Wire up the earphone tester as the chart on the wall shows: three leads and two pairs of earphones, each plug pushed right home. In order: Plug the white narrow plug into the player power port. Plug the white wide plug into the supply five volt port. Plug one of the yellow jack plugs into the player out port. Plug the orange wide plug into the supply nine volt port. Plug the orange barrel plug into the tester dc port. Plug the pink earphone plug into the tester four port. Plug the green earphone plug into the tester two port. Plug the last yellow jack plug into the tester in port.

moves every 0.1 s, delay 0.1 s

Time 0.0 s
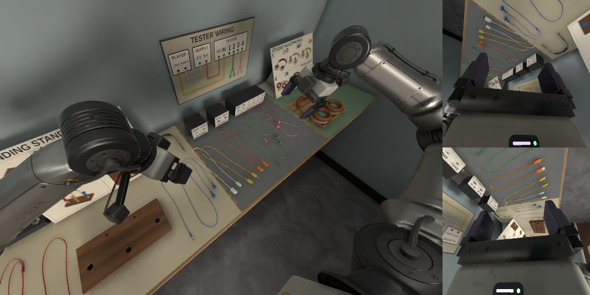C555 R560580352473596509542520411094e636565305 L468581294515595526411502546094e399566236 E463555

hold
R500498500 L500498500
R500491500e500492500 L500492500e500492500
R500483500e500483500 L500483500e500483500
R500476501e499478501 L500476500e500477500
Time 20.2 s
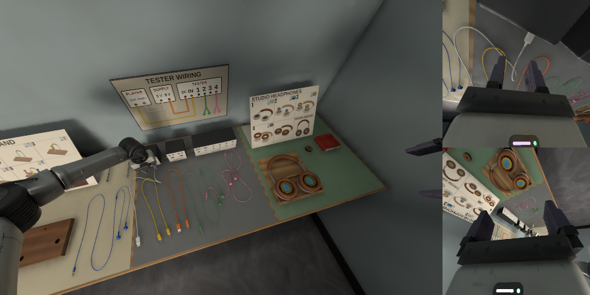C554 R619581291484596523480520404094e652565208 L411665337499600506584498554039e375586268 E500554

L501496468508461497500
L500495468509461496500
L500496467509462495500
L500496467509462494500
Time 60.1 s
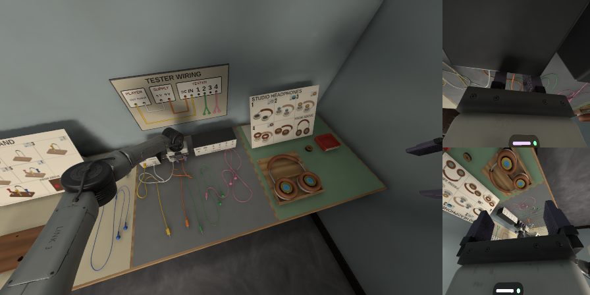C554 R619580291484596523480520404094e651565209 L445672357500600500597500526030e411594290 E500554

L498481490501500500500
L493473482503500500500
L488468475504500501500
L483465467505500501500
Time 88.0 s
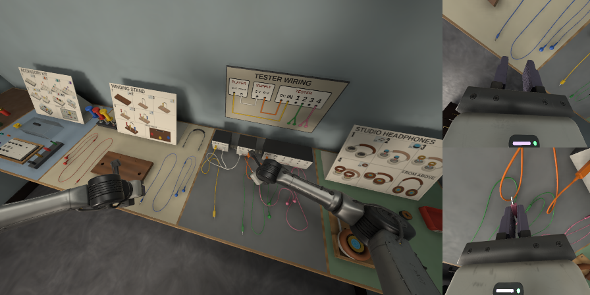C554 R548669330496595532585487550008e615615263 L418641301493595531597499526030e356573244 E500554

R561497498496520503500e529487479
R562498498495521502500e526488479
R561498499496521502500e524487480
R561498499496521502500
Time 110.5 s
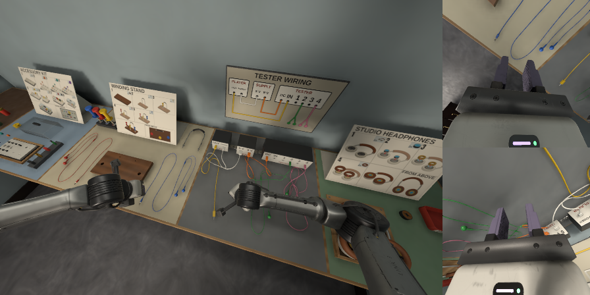C554 R515665301489596526427474563034e599621270 L419641301493595531597499526030e356572244 E500554

R462508477502462494500
R467506480502467495500
R473504483502473496500
R483503490501483497500
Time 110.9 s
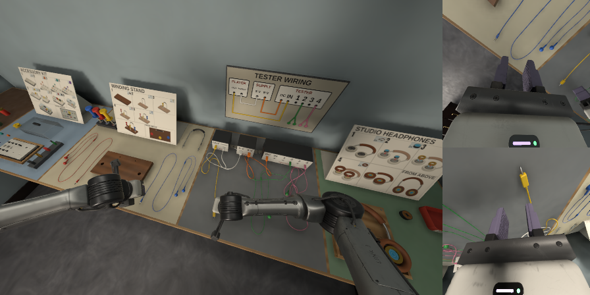C554 R499668291485596522403481515034e587620277 L419641301493595531597499526030e356572244 E500554

R492502495500491499500
R498500499500497500500
hold
R500500500
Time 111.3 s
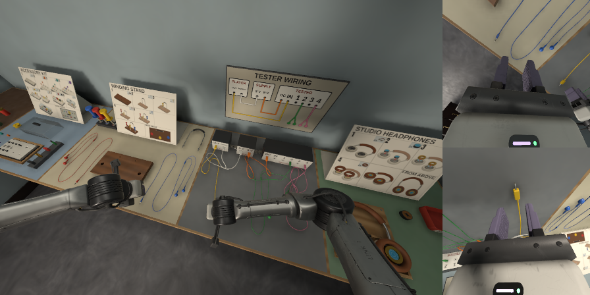C554 R494669288484596521401484497034e583619279 L419641301493595531597499526030e356572244 E500554

hold
hold
hold
R499504501498500498490
R497509503494501495500
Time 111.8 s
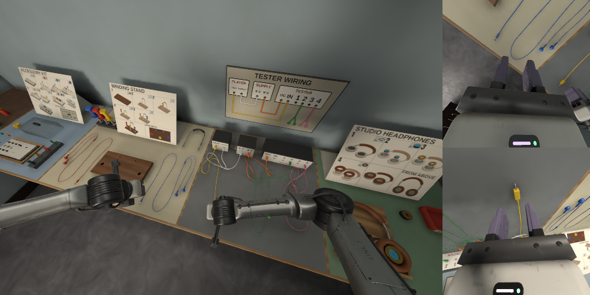C554 R494669288484597520401484498034e583619279 L419641301493595531597499526030e356572244 E500554

R494518505488502492500
R492524507485503489500
R494524505488503491500
R496520502493502495500
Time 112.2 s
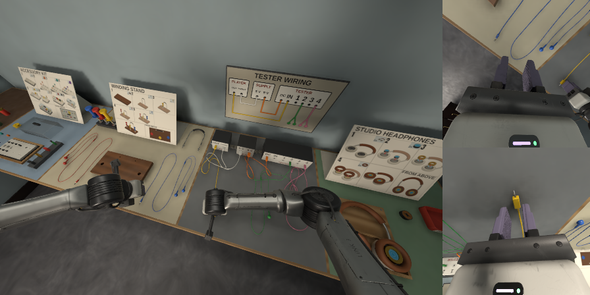C554 R491677291497600504400497502024e575620281 L419641301493595531597499526030e356572244 E500554

R500514500
R501507500500500499500
R500503500
hold
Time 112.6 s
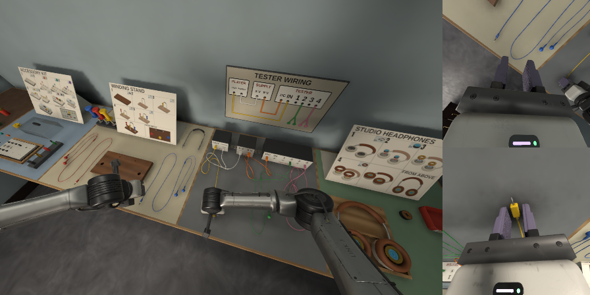C554 R491682291500600500400500503024e571622280 L419641301493595531597499526030e356572244 E500554

R500500500
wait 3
R500500500500500500476
hold
hold
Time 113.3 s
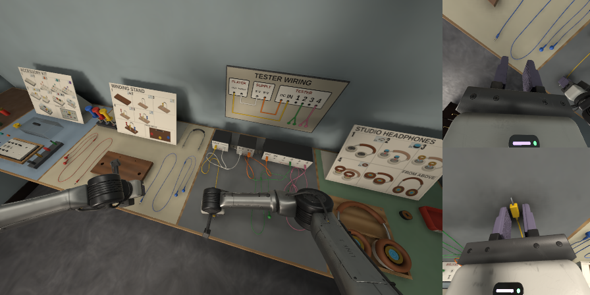C554 R491682291500600500400500503024e571622280 L419641301493595531597499526030e356572244 E500554

hold
hold
hold
hold
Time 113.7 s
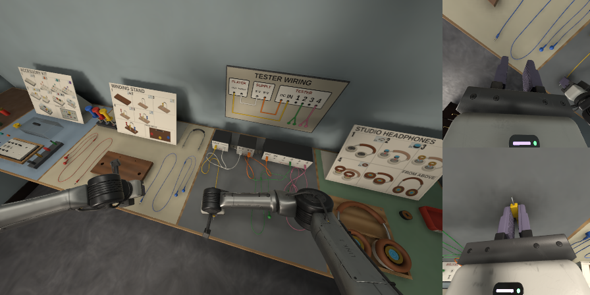C554 R491682291500600500400500503010e571622280 L419641301493595531597499526030e356572244 E500554

hold
R500498500
R499495500500501500500
R498491502500504501500
R497487504501509502500
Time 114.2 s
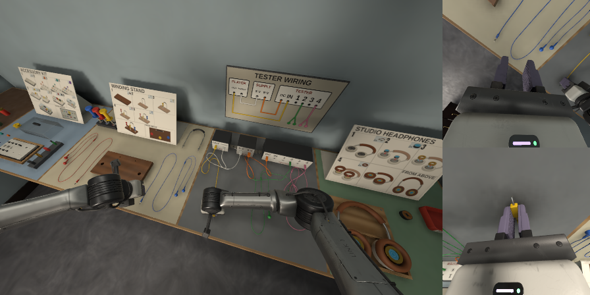C554 R491680291500600500400500506010e571622281 L419641301493595531597499526030e356572244 E500554

R494486507503518503500
R491489511505526505500
R489492513505533507500
R488494514505536508500
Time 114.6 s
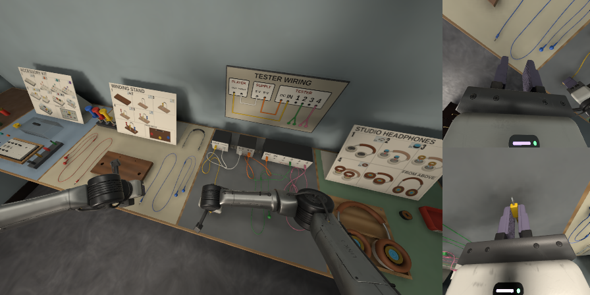C554 R487675295494600507409491540010e571624279 L419641301493595531597499526030e356572244 E500554

R488495515504537509500
R488496516503537510500
R490496518502537511500
R493495521501538511500
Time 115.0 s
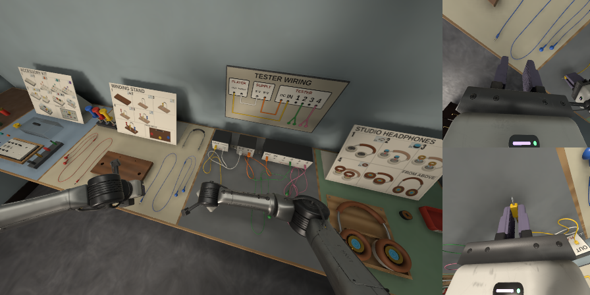C554 R482673302486598517445478581010e568629275 L419641301493595531597499526030e356572244 E500554

R497495525500538510500
R500496527499537510500
R501496528499537511500
R502496529498537511500
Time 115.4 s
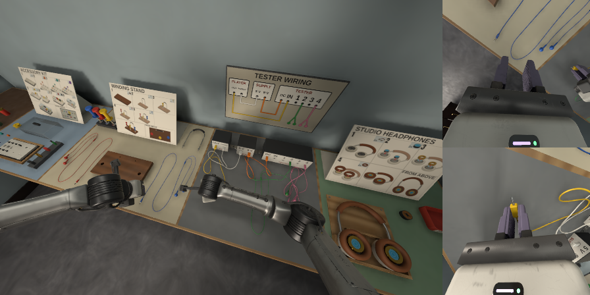C554 R482672312483596523492475597010e566633272 L419641301493595531597499526030e356572244 E500554

R502496529497537511500e491505496
R503496529497536511500
R510496526497534511500
R519497521496532510500
